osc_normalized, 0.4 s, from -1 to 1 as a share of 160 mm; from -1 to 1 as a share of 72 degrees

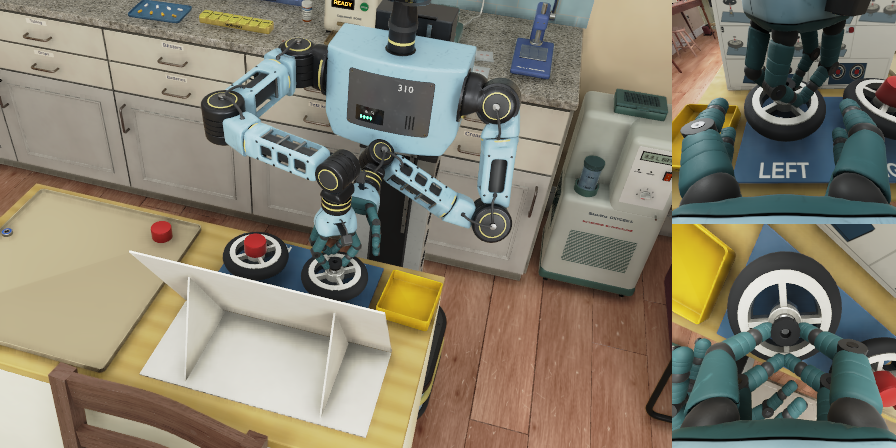R 446 -17 103, 0 0 -100, 57 -82 0, 21, tips 19 -17 130, 19 20 131, -19 5 126, -19 -5 126. L 387 -5 108, 93 -1 -37, -1 -100 0, 112, tips 19 66 131, 19 -66 131, -19 -66 131, -19 66 131. Base. Camera 1495 290 1112, -73 -21 -64, -31 95 4

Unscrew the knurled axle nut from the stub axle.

[0.089, -0.026, 0.001, 0.000, 0.001, 0.661, 0.90, -0.005, 0.000, 0.006, 0.006, 0.013, 0.012, 0.000, 0.006, 0.001, 0.000, -0.007, 0.001, 0.000, 0.000, 0.000, 0.000, 0.000, 0.000, -1.00, 0.000, 0.000, 0.000, 0.000, 0.000, 0.000, 0.000, 0.000, 0.000, 0.000, 0.000, 0.000, 0.000, 0.000, 0.000]
